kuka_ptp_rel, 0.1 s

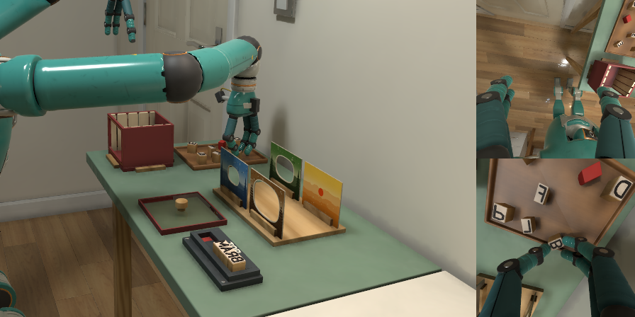R joints 117 57 -75 69 95 -92 20, 641 -212 838, 0 0 -100, 95 32 0, 15, tips 0 -16 145, 12 18 147, -12 15 146. L joints 138 64 -63 91 -66 115 -24, 484 151 1071, 0 0 -100, 0 -100 0, 126, tips 0 75 145, 12 -74 147, -12 -74 147. Torso joints 329. Base. Camera -52 -1267 1254, 52 79 -33, 85 -53 6

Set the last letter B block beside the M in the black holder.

R: PTP_REL {A1 0.73, A2 1.34, A3 0.75, A4 1.24, A5 0.43, A6 -1.46, A7 -2.78}
R: GRIP(0.0)
L: PTP_REL {A1 0.03, A2 -0.04, A3 0.00, A4 0.01, A5 0.01, A6 0.01, A7 0.06}
